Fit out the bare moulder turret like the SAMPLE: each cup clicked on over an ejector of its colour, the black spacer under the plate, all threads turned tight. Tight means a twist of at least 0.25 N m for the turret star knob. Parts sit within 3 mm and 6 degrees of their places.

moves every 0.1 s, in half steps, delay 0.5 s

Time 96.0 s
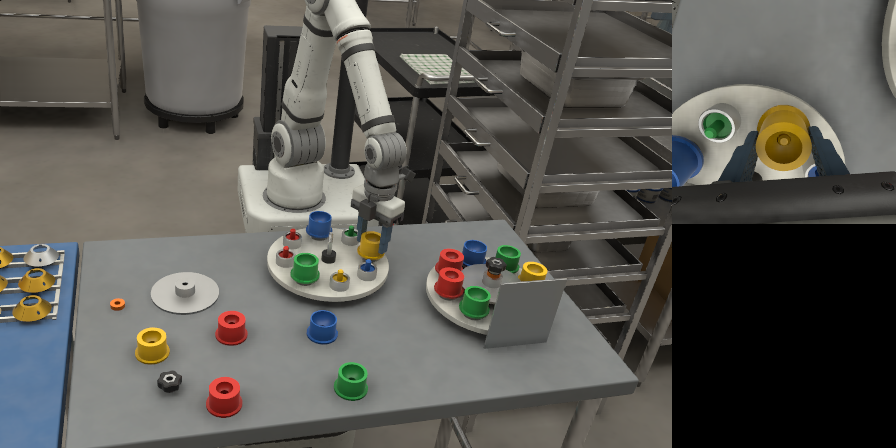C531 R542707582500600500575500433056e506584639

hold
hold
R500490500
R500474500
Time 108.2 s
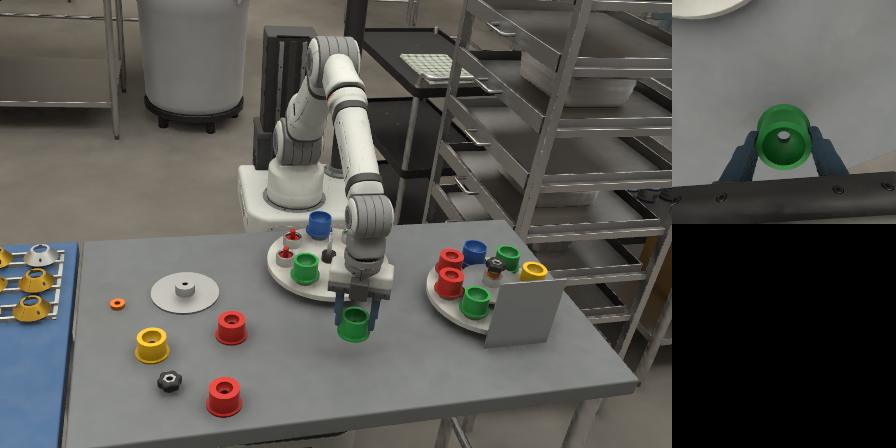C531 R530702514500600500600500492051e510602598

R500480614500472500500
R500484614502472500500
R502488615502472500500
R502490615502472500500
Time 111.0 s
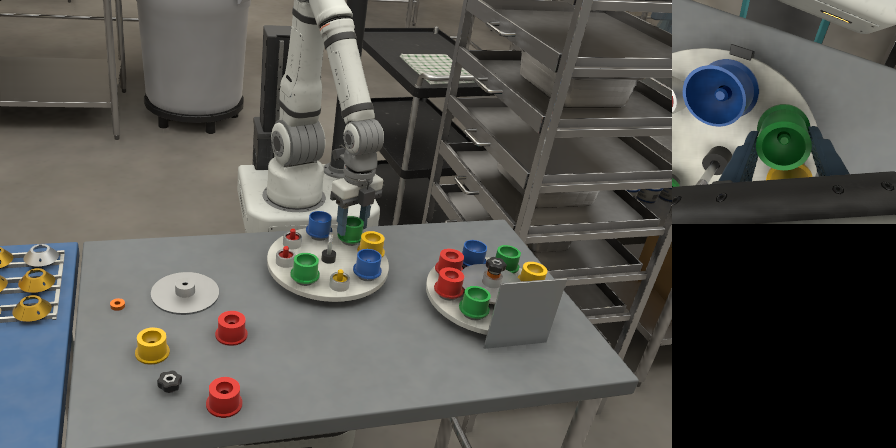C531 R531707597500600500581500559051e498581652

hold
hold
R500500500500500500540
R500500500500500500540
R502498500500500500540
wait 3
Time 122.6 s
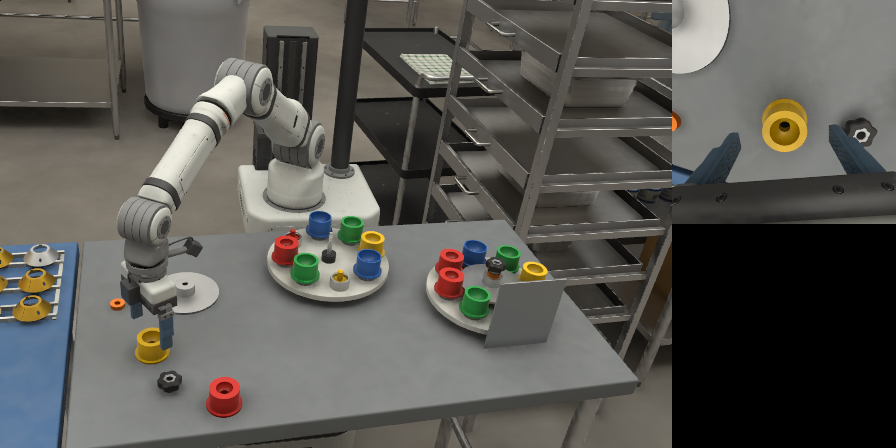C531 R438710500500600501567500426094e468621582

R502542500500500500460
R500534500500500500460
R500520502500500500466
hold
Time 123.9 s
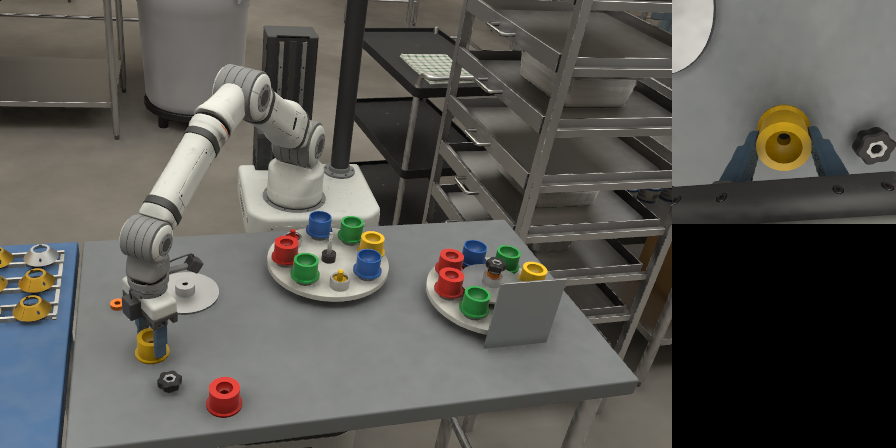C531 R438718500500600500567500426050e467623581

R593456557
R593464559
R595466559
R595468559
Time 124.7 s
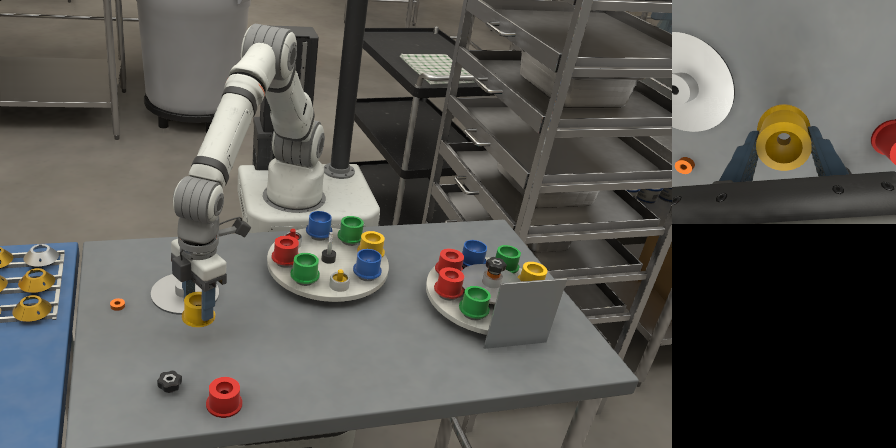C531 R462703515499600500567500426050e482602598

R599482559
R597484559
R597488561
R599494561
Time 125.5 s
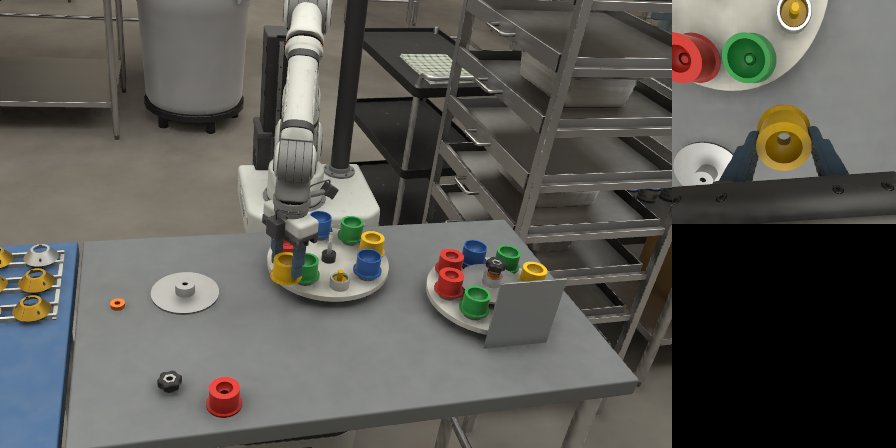C531 R499694537499600500567500426050e496589618

R525526514
R508516505
hold
hold
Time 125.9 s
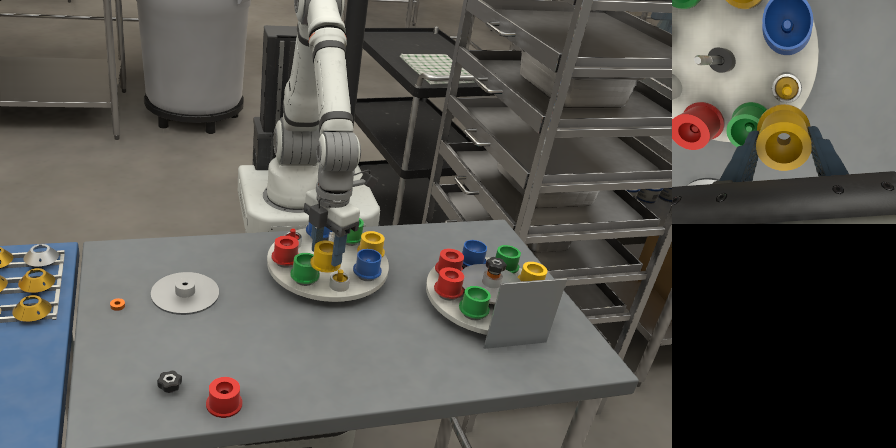C531 R519695550499600500567500426050e503586627

hold
hold
R502508498
R502520498
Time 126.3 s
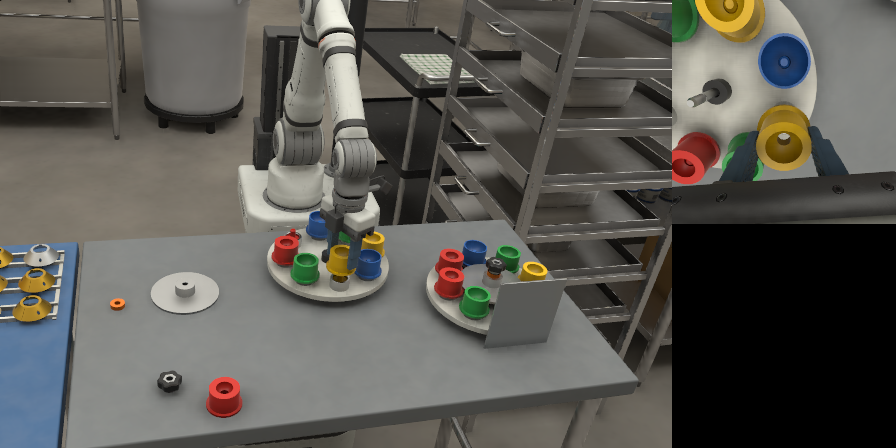C531 R524699553500600500567500426050e504587626

R502534500
R500542500
R500542500
R500536500
R500512500
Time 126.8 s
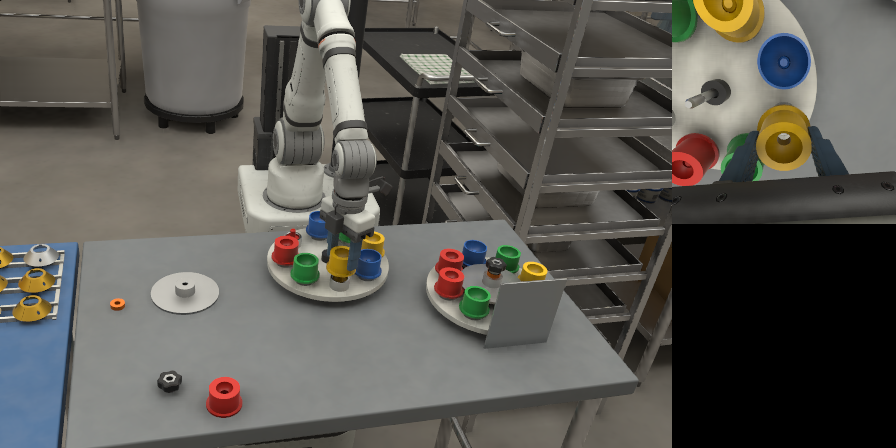C531 R524701553500600500567500426050e504587625

R500500500
R500496500
R500496500500500498490
hold
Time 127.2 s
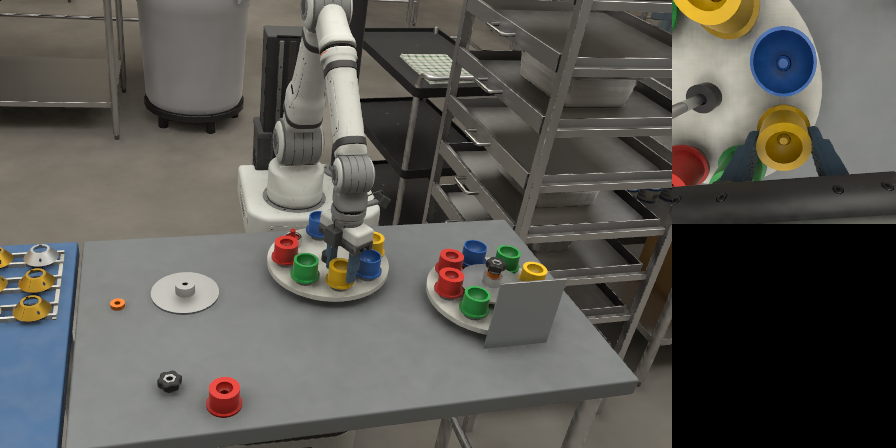C531 R524707553499600500567501425050e505588621

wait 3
R500498498500500498540
R500498498500500498540
R500498498500500500540
R500498498500500500540
R502500502500498498535
hold
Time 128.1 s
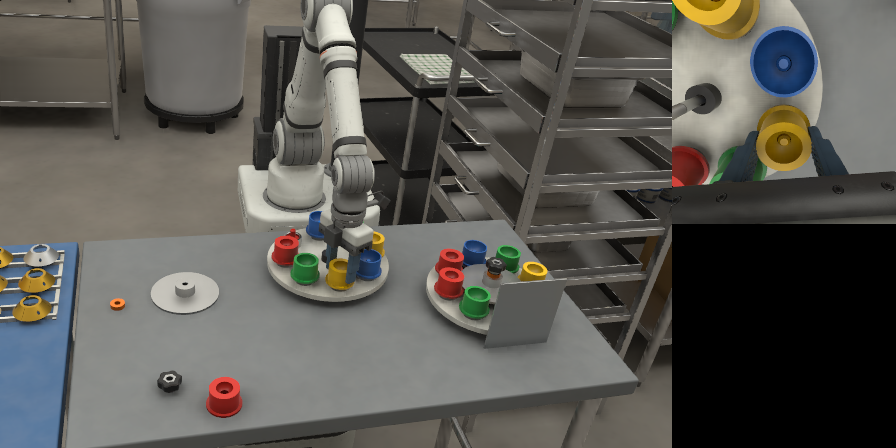C531 R524707553500600500567500425050e505588622

R500500502500500500500
hold
R500500500
hold
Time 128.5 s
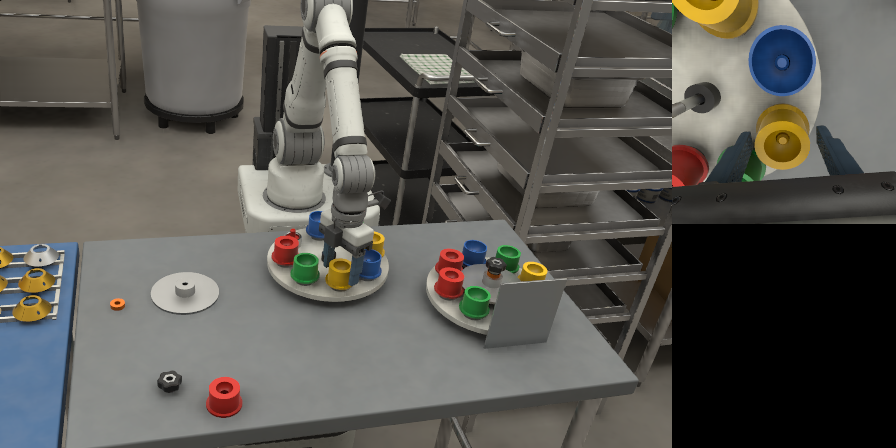C531 R524707553500600500567500426077e505588622

R500490500
R500472500
R495458493
R488456481
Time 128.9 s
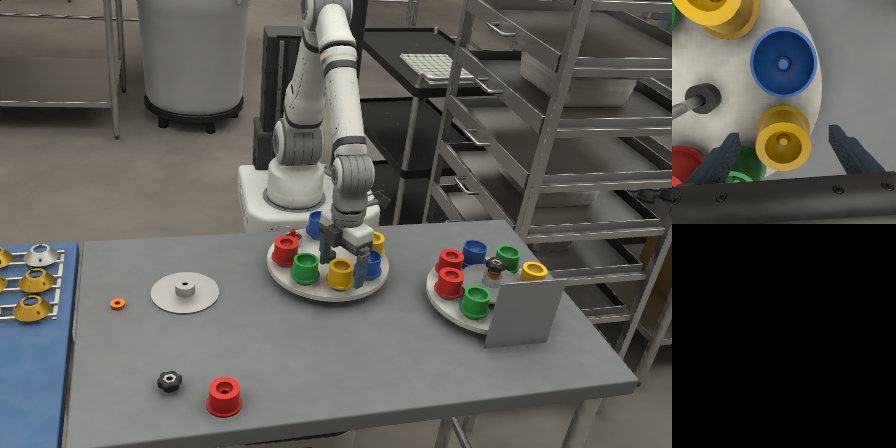C531 R524707553500600500567500426094e505588622

R474464457
R458474430
R444486409500500502500
R439496400
R439500400498500504500
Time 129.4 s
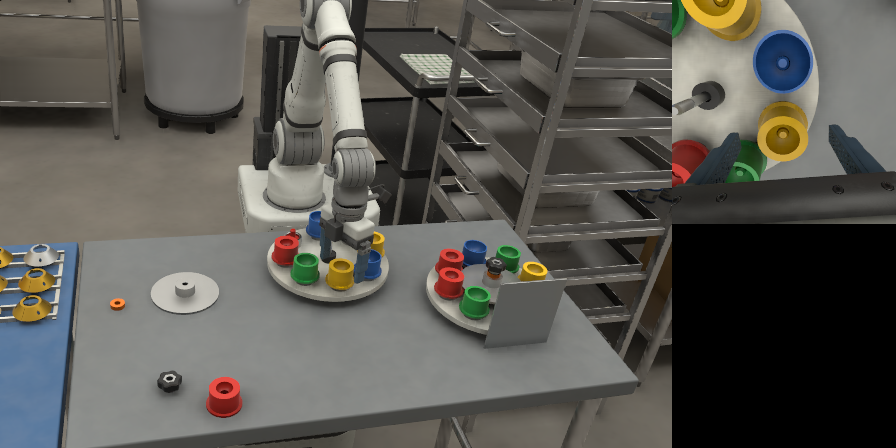C531 R524702552500600499567500426094e504587624

R439502400
R439504400496500502500
R439508400496500502500
R439510400
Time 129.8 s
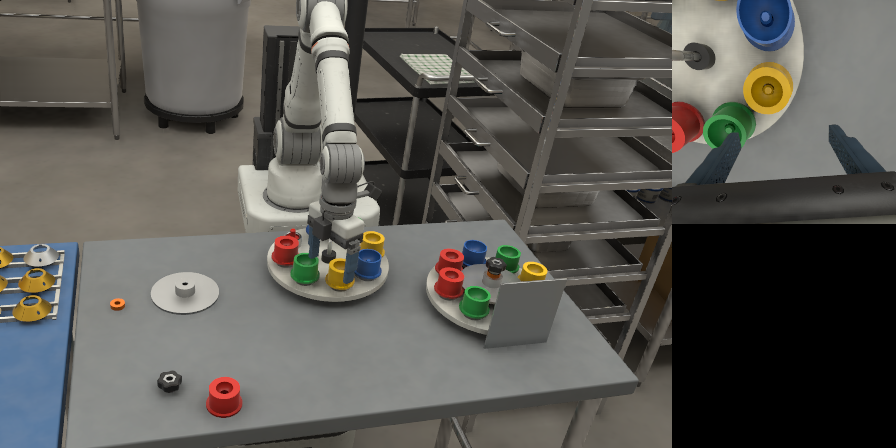C531 R515697537499600500567500426094e502591615

R441512400498500504500
R441516400
R440518402498500504500
R440520402
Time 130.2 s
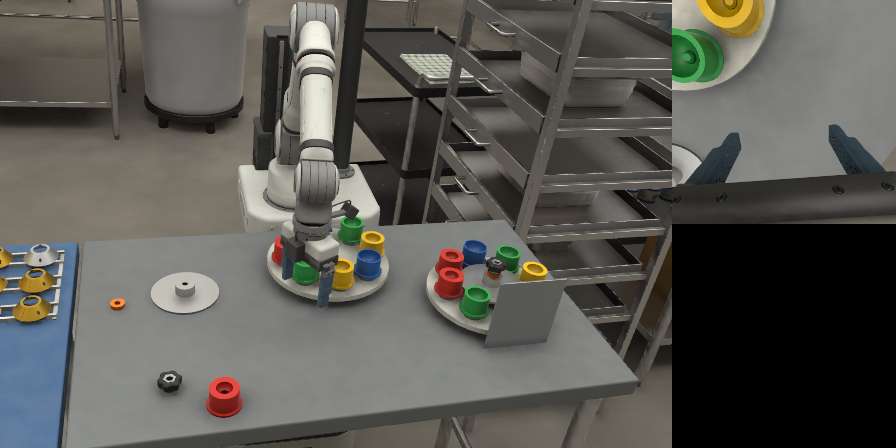C531 R503697517498600498567500426094e498599600

R440524402496500502500
R444528409496500502500
R451530419
R463530440498500502500
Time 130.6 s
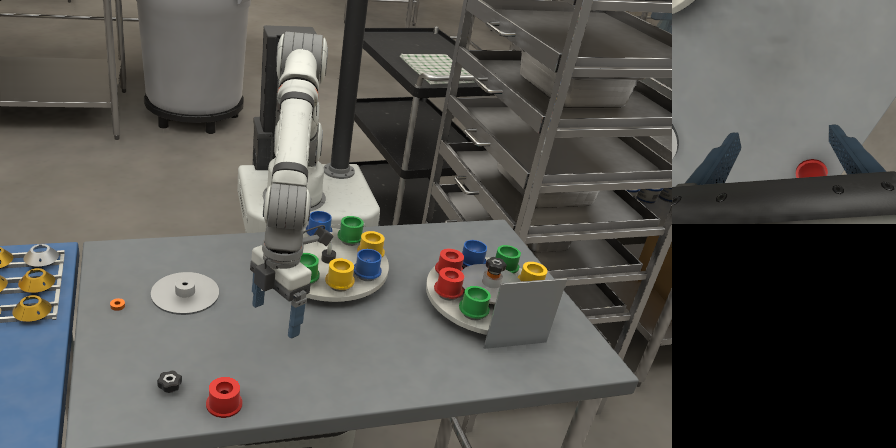C531 R491700497497600498567501426094e493612584

R477528462
R489520483
hold
R500502500
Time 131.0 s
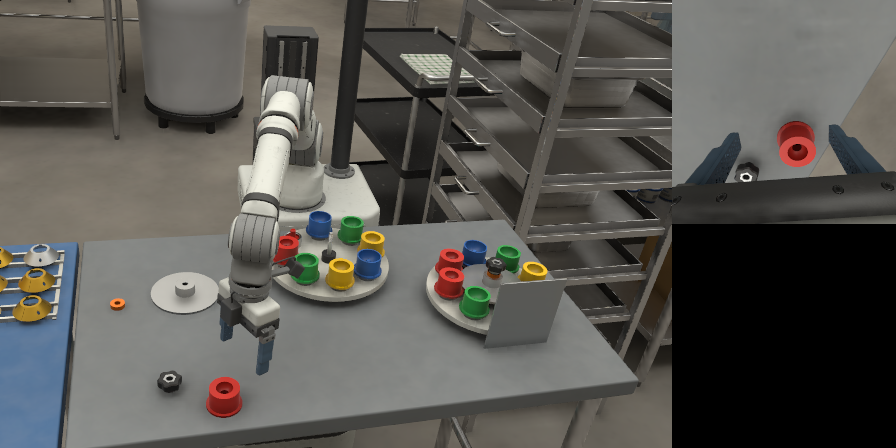C531 R481704480496600496567500426094e489627573

hold
hold
R500516500500500500460
R500534500500500500460
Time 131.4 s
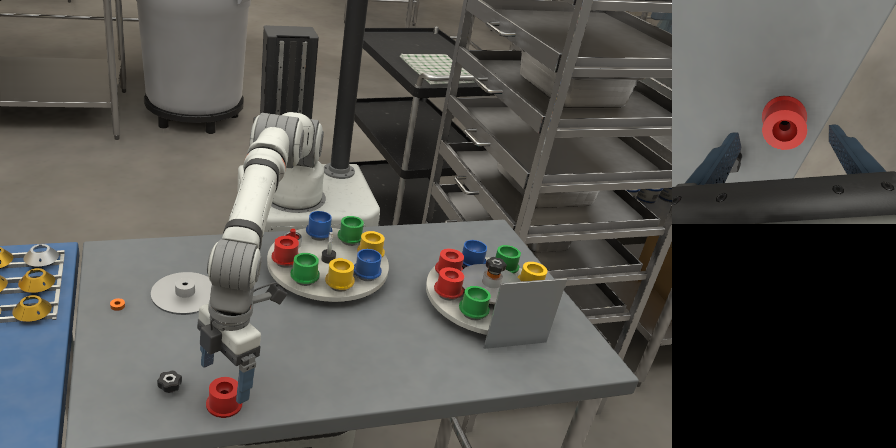C531 R475710471495600496567500426094e486641566

R500542500500500500460
R500532500500500500460
R500516500500500500466
R500506500
hold
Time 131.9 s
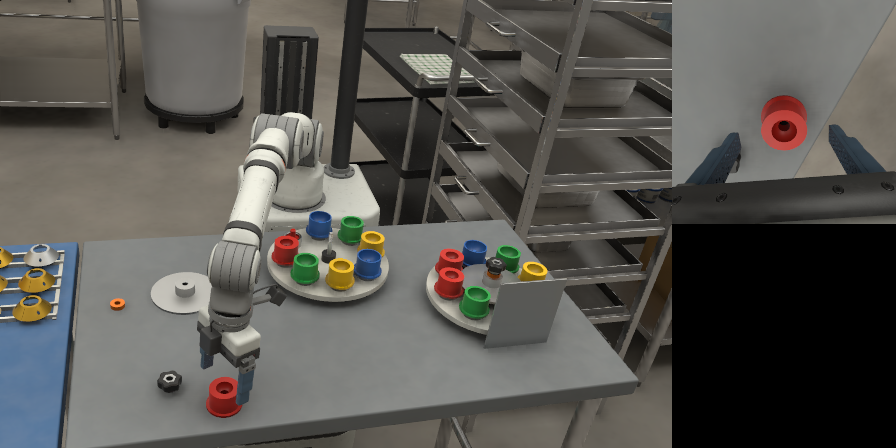C531 R475712471495600496567500426089e486641566

hold
hold
R500496502
R501482510
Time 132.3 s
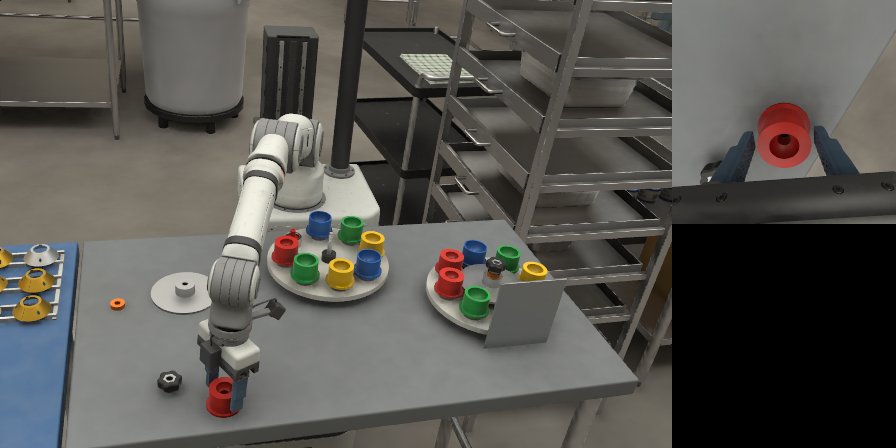C531 R475718471495600496567500426053e486643565

R504464524
R511448557498502500500
R518446588
R520448608500502500500
R522456614502504500500
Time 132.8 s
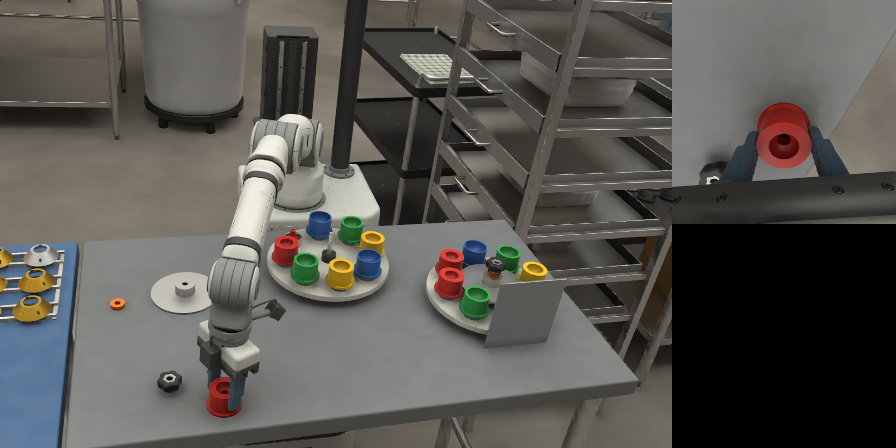C531 R475717471495600496567500426051e486642565

R522464614
R522466616
R522468616502502500500
R524472617502504500500
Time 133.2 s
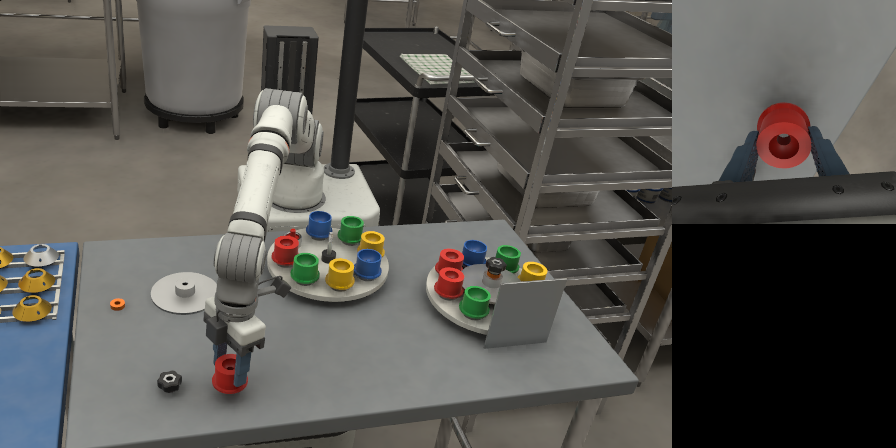C531 R477709481495600495566499425051e488626574

R524474617
R523476619500504500500
R522478618
R523480619502504500500
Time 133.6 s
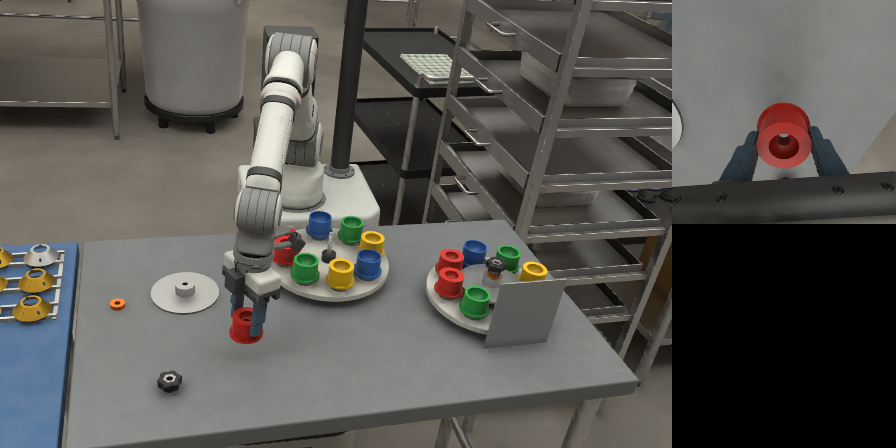C531 R482701507495600495565500424051e491602597

R524482617
R523486619502504498500
R523488619
R523492619502504500500
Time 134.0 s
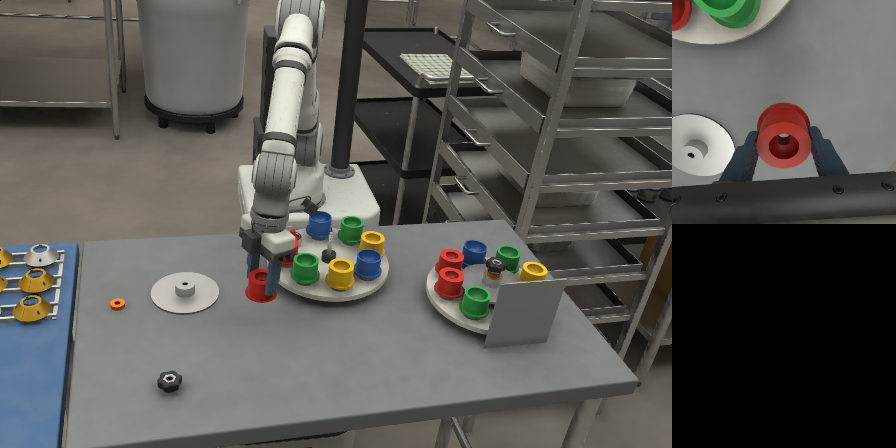C531 R486696531494600495563500422051e493590617

R523496619502504500500
R522504616
R521512606
R518522588502502500500
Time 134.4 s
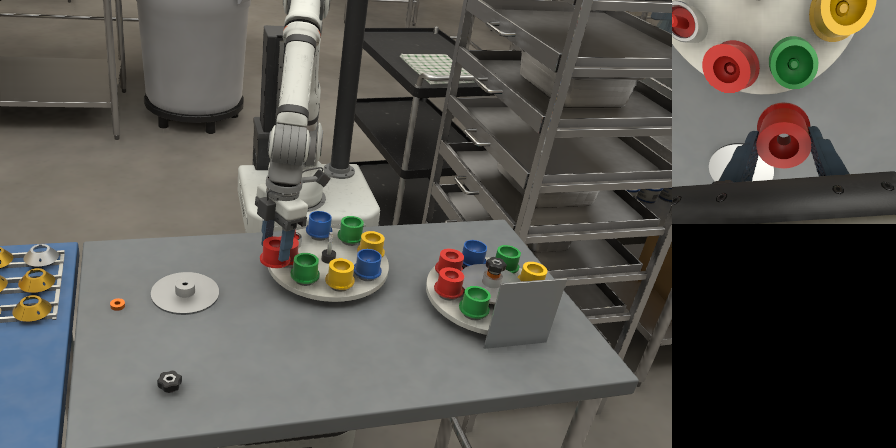C531 R490693551494600495562500421051e495584633

R511528557
R505528529
R503516510
R502506502
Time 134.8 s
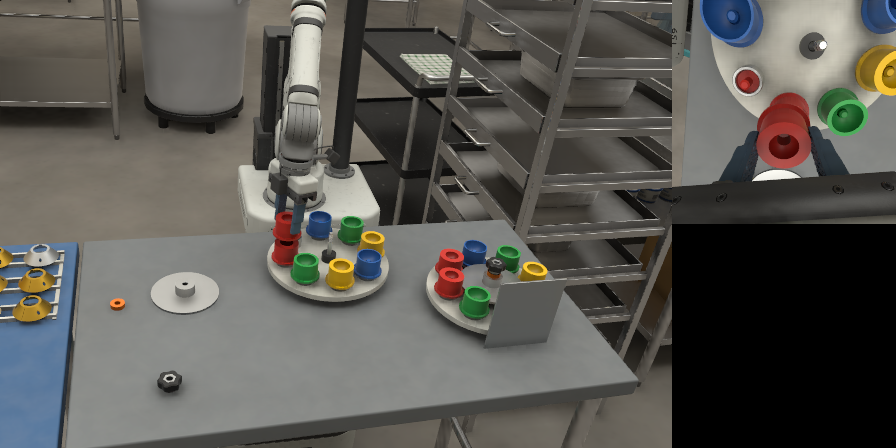C531 R495693575494600495560500420051e495581655

hold
hold
R498504498
R498514498
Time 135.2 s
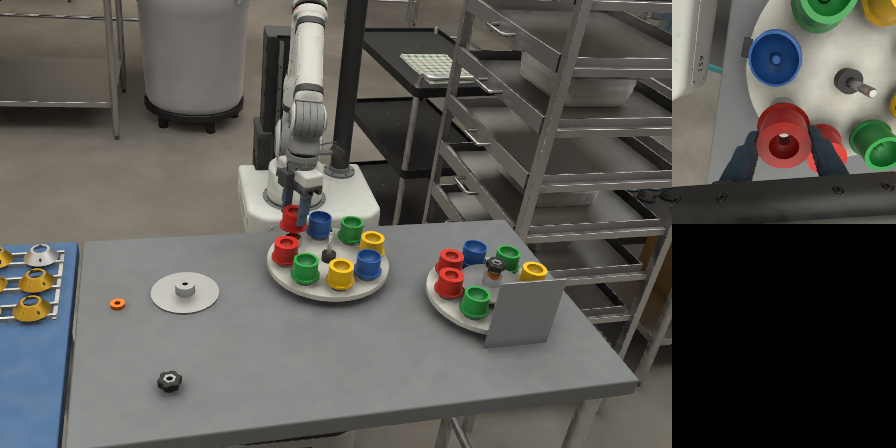C531 R497699589494600496559500419051e495582663

R498530498
R500542498
R500544500
R500534500
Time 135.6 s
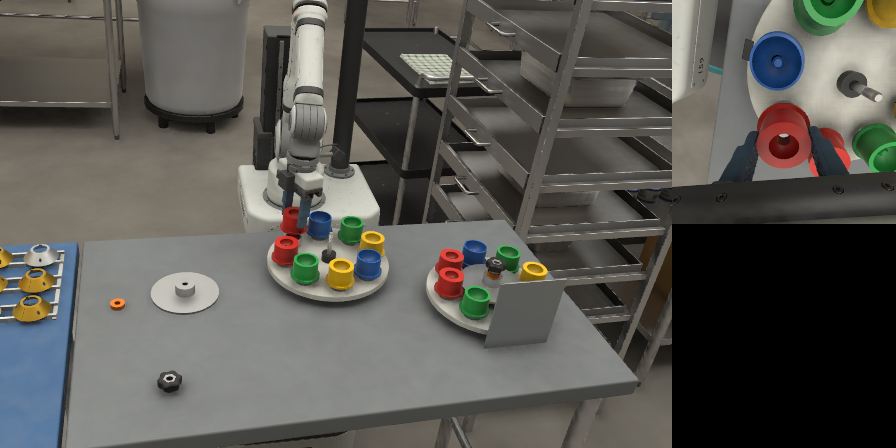C531 R497699589494600496559500419051e495581663

R500510500
R500498500
R500496500
R500496500500500500500
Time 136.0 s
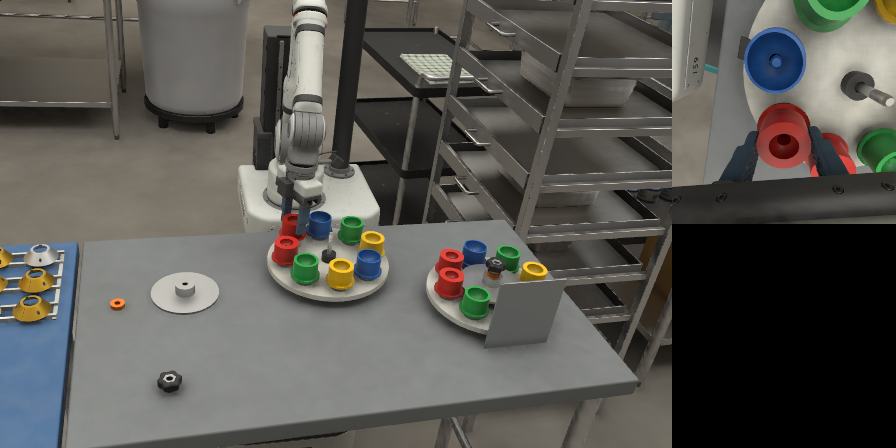C531 R497705588494600496559501419051e496581655

hold
hold
R500496500500500500531
R500498498
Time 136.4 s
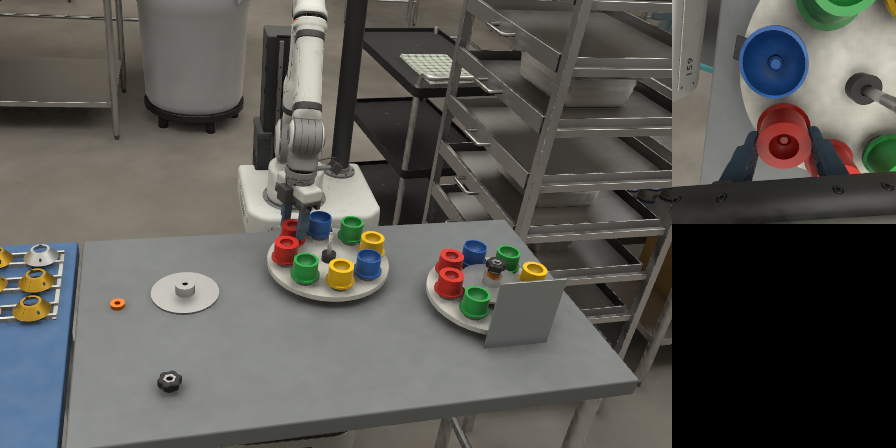C531 R497707588494600496559500419051e496581656

hold
hold
hold
hold
R500490502
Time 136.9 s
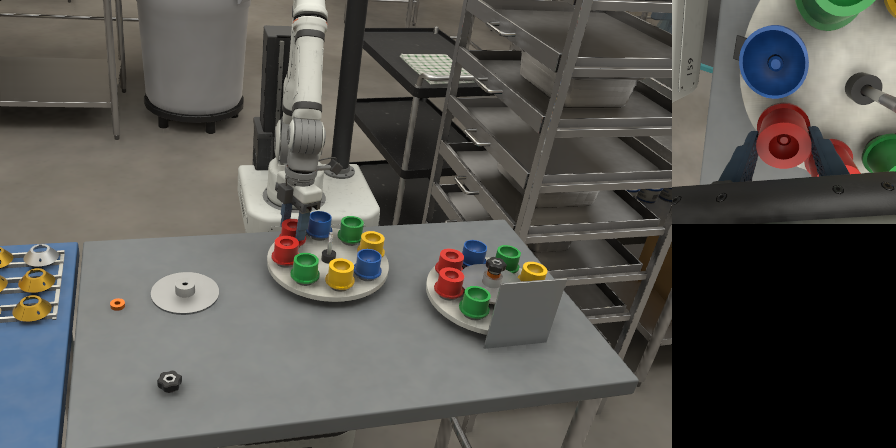C531 R497706588494600496559500419060e496581656

R500472502
R494458495500498500500
R483456484500492500500
R463466469500482498500
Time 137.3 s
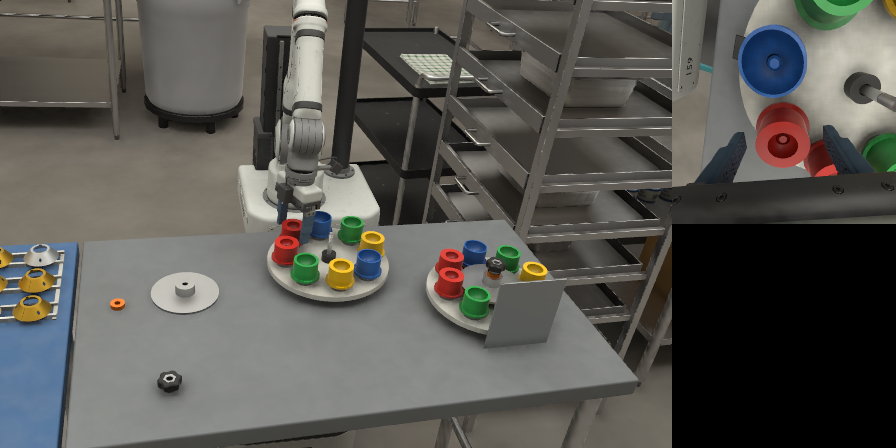C531 R497706588494600496559500419082e496581655

R438478448502472498500
R420490435502464498500
R414500428502460498500
R412506428502460498500
